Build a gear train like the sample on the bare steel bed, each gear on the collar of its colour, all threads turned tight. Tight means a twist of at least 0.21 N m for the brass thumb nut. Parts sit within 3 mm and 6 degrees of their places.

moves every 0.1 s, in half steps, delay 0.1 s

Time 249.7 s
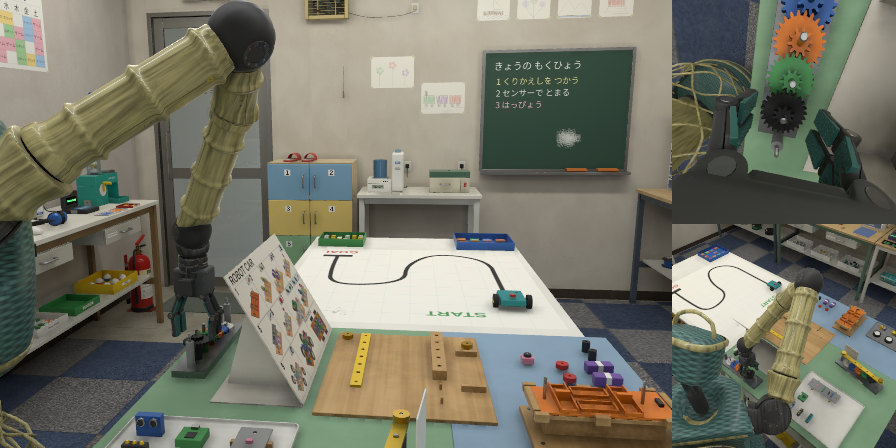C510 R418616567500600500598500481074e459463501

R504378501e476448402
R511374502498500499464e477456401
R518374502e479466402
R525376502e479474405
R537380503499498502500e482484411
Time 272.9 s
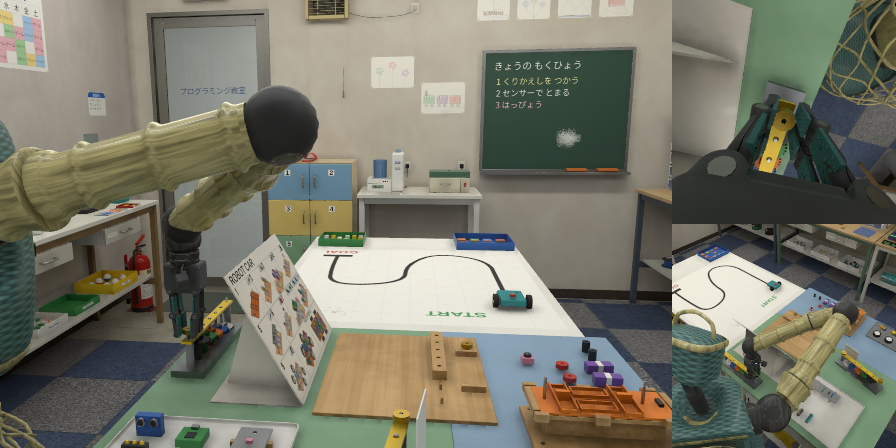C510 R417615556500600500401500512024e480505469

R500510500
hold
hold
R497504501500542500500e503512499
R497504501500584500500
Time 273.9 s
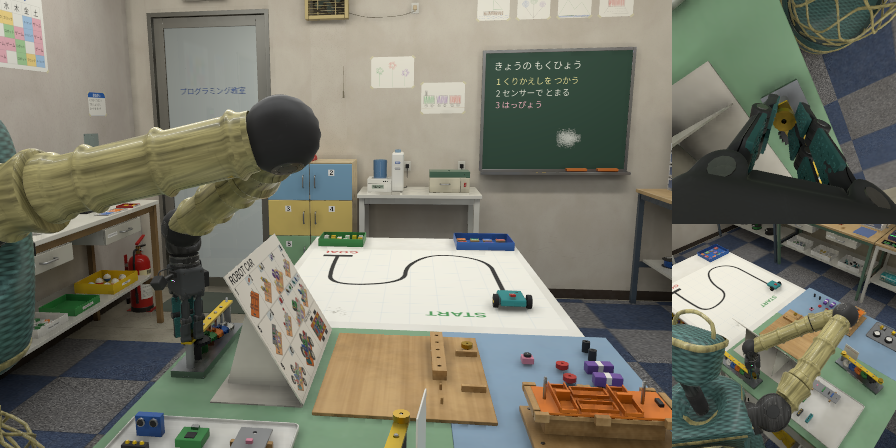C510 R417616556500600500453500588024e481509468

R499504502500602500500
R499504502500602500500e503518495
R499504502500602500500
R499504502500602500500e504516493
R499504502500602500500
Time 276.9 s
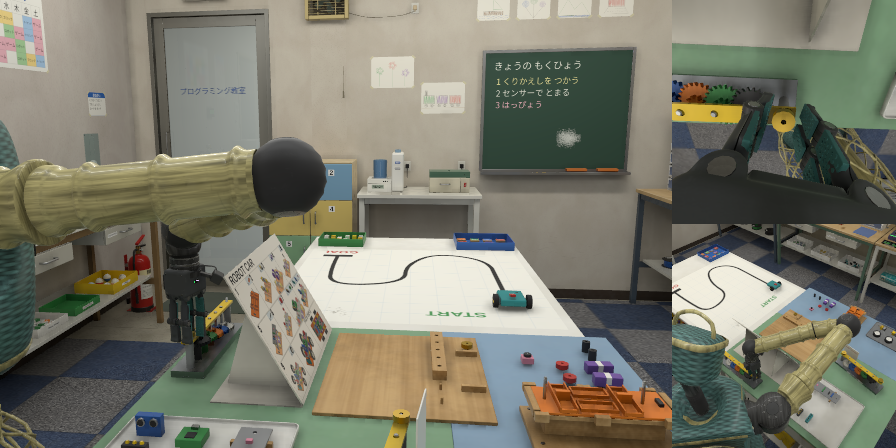C510 R417617556500600500482500402037e483522463

R499498502500396500500
R500500500500396500500e498486506
R500498500500396500500e499488502
R500498500500396500500
R500500500500396500500e498486506
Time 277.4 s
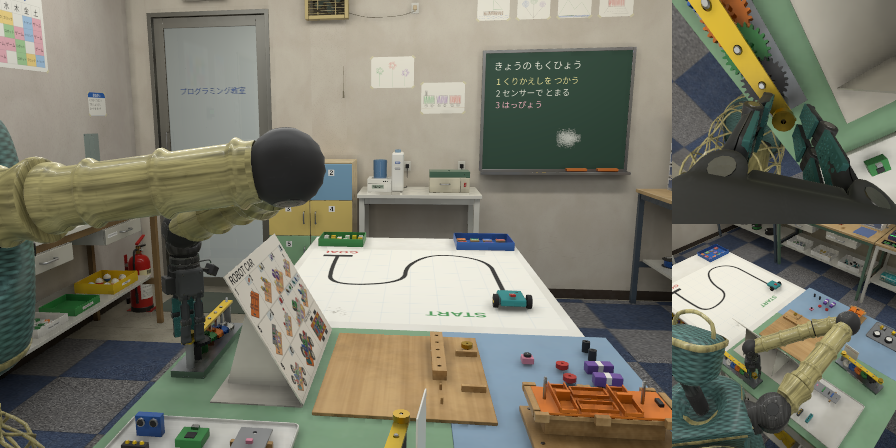C510 R417617556500600500564500423037e482519463

R499498502500398500500e499492504
R499498502500398500500
R500500500500396500500e498488506
R500500500500396500500
R499498502500396500500e498490506
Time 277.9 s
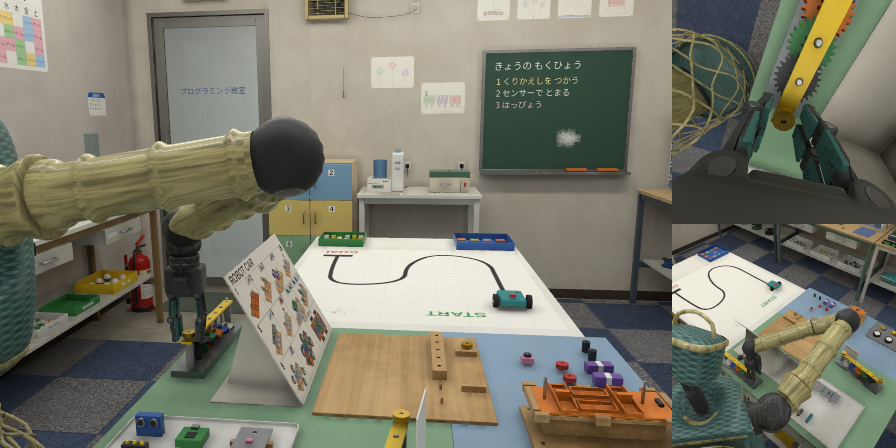C510 R417617556500600500599500510037e482516465

R499498502500396500500
R500498500500396500500e498490503
R500498500500398500500
R500500500500398500500e499492502
R500498500500396500500
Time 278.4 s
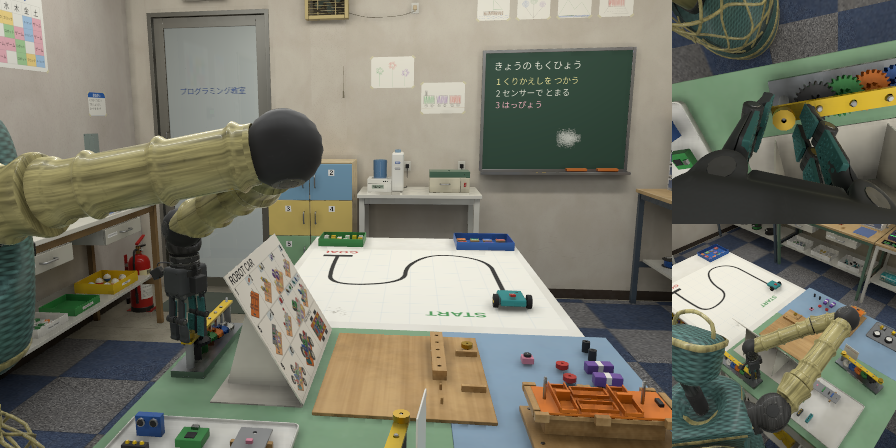C510 R417616556500600500539500592037e481512466

R500498500500396500500e498490503
R499498502500396500500
R499500502500398500500e498492506
R500498500500398500500
R498498499499396502500e498490503
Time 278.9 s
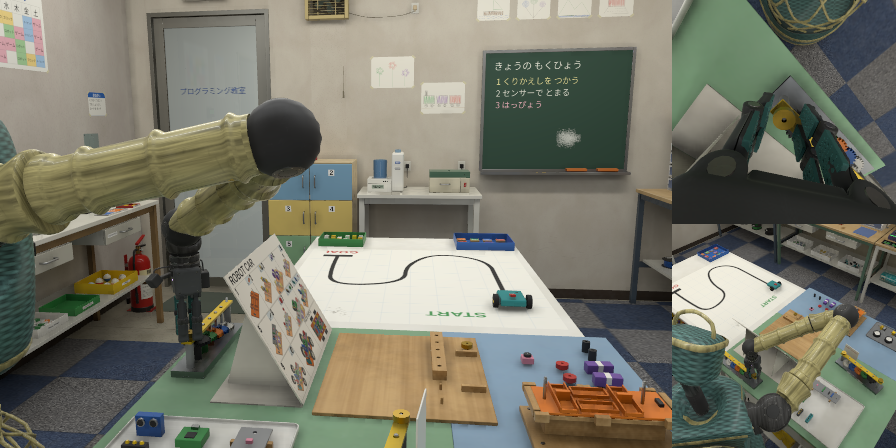C510 R417616557500600500445500584037e481508468

R500498500500396500500
R499500502502396501500e498492499
R499498502500396500500
R500498500500396500500e498490503
R500498500500398500500
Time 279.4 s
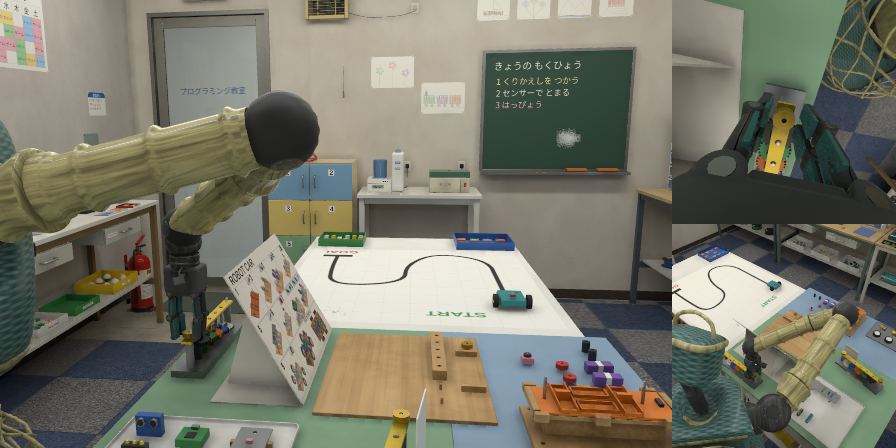C510 R417616556500600500401500511037e480506469

R500500500500424500500e499496502
R500500500500466500500
R500500500500492500500
R500500500500500500463
hold
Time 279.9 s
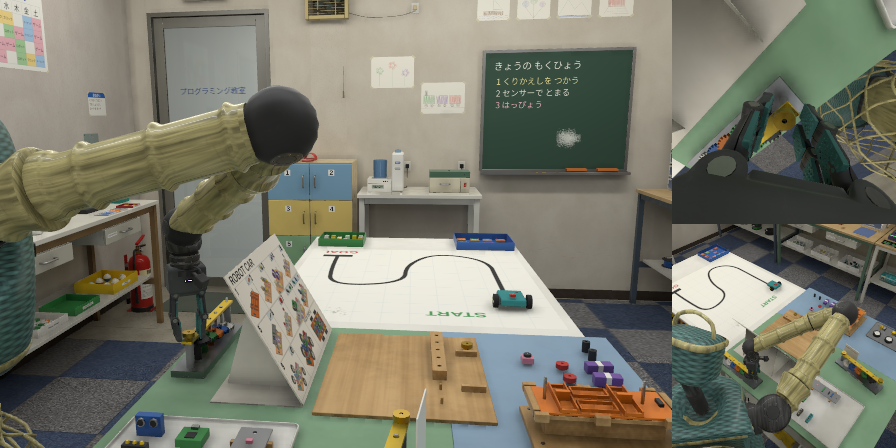C510 R417616556500600500409500458037e480505469

hold
hold
hold
hold
R500500500500544500500
R499500502500586500500e502508497
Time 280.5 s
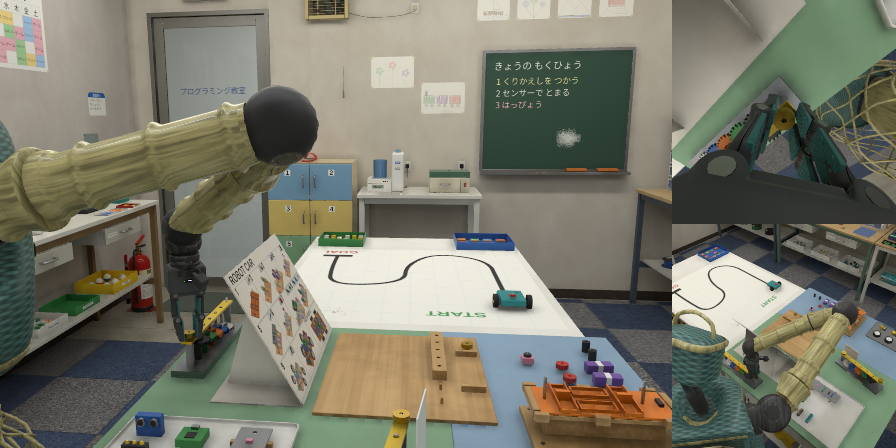C510 R417616556500600500409500458025e480505469

R499500502500602500500e503514495
R499500502500604500500e503514495
R499500502498604499500e505512496
R500500500500604500500
R500500500500604500500e503510492
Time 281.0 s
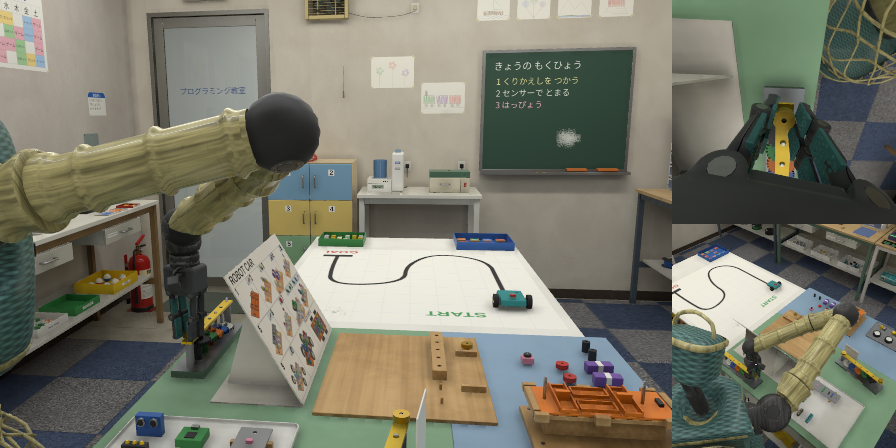C510 R417616556500600500411500545025e481508468

R500500500498604499500e503512499
R499500502500604500500
R499500502500604500500e501512498
R500500500498604499500
R500500500500604500500e502514494
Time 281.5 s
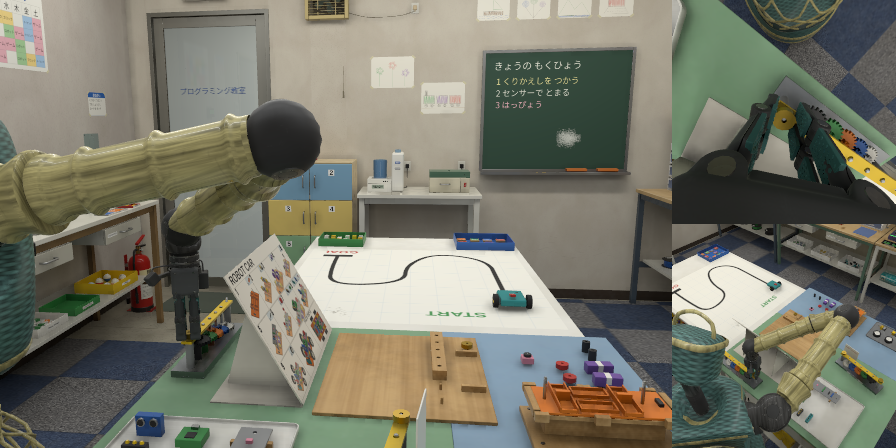C510 R417616556500600500488500599025e481510467

R500500500500604500500e502516494
R500500500500604500500e502514494
R500500500498604499500
R500500500497604501500e503512495
R500500500500604500500
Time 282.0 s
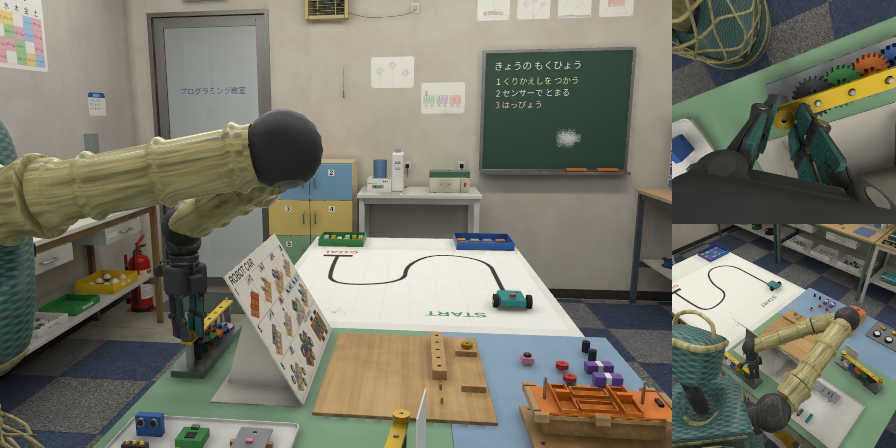C510 R417616556500600500576500565025e482513466

R500500500500604500500e501512498
R500500500499604502500e502514494
R500500500500604500500e502514494
R500500500500604500500
R500500500499604502500e501512496
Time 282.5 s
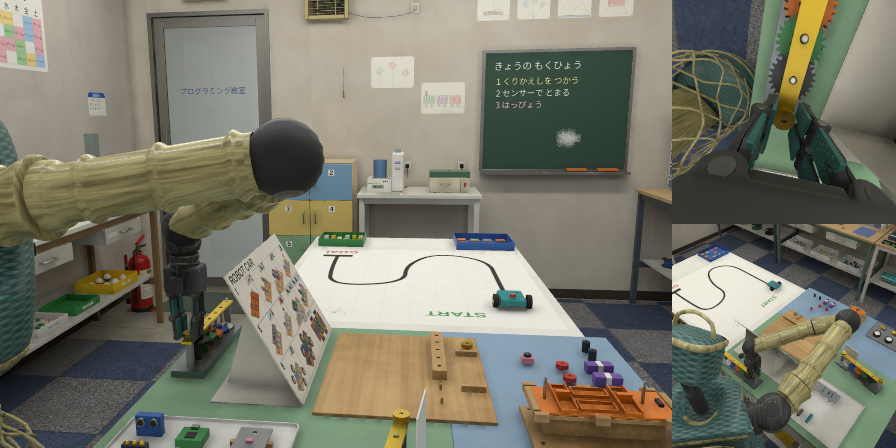C510 R417616556500600500594500465025e482517464

R500500500497604501500e502514497
R500500500500604500500
R498500499500602500500e501510496
R498500499500602500500e501514496
R498500499500604500500e501514496
